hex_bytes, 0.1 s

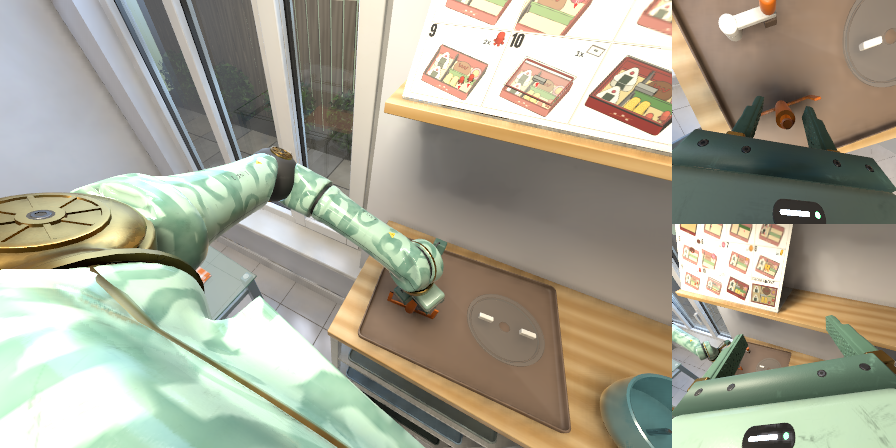R 447 37 -22, 18 29 94, 96 -25 -10, 110. L 192 570 272, 28 94 18, 54 -1 -84, 55. Base. Head 40 49. Camera 648, 0 75 66, 100 0 0

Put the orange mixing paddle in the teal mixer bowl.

800800800800800800000800800800800800800801800800800800800
